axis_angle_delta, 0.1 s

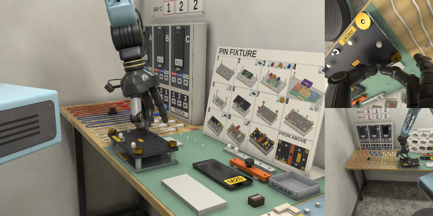R 629 38 67, 7 -18 -98, 96 27 2, 4, tips 0 -15 159, 30 95 176, 0 12 161, -30 95 176. Base. Camera -136 -481 350, 83 51 -23, 52 -85 0

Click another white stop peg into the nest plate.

position: 0.0 0.1 0.0; rotation: -0.52 0.85 0.05 0.2; gripper: 0.0; thumb: 0.0 1.5 -1.0; index: 0.0 0.0 0.0; middle: 0.0 -2.3 -1.6; ring: 0.0 0.1 0.0
base: 0.0 0.0 0.0
